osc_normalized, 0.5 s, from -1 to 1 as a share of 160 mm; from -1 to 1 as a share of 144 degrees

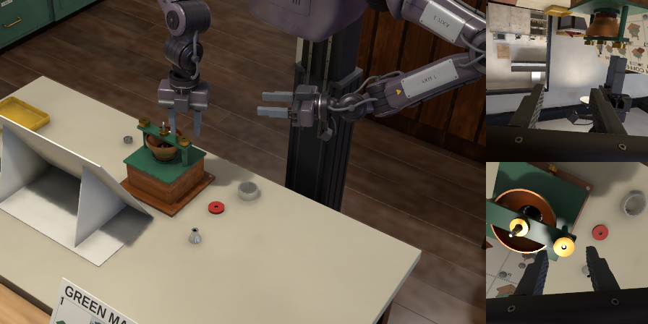R 461 -11 203, 1 0 -100, -57 82 0, 44. L 283 81 229, 48 -87 -12, 88 48 0, 53. Base. Camera 1402 938 1200, -60 -49 -63, -65 76 3

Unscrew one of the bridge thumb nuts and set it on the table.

[0.000, -0.019, -0.036, -0.002, 0.002, -0.032, 0.20, 0.001, 0.002, 0.000, 0.000, 0.000, 0.000, 0.05, 0.000, 0.000, 0.000]
